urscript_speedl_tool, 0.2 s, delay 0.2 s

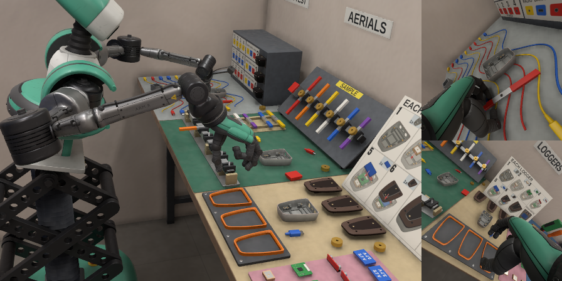R 69 498 940, 0 100 0, 95 0 30, 51, tips 16 14 124, 24 79 125, 6 80 125, -10 40 66, -21 39 60. L -7 674 1785, 0 100 0, 22 0 -98, 13, tips 17 -27 106, 17 -67 108, 6 -43 74, -10 -40 66, -22 -39 60. Base. Camera 670, 1 42 91, 100 -4 0

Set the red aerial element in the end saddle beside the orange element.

speedl(in_tool([0.000, 0.000, 0.000, 0.00, 0.00, 0.00]), a=5) # right
rq_move(120) # right
set_thumb([0.000, 0.000, 0.000]) # right
set_index([0.000, 0.000, 0.000]) # right
set_middle([0.000, 0.000, 0.000]) # right
set_ring([0.000, 0.000, 0.000]) # right
set_little([0.000, 0.000, 0.000]) # right
speedl(in_tool([0.000, 0.000, 0.000, 0.00, 0.00, 0.00]), a=5) # left
rq_move(239) # left
set_thumb([0.000, -0.025, 0.000]) # left
set_index([-0.003, 0.027, -0.001]) # left
set_middle([0.000, 0.000, 0.000]) # left
set_ring([0.000, 0.000, 0.000]) # left
set_little([0.000, 0.000, 0.000]) # left
set_base([0.000, 0.000, 0.00])
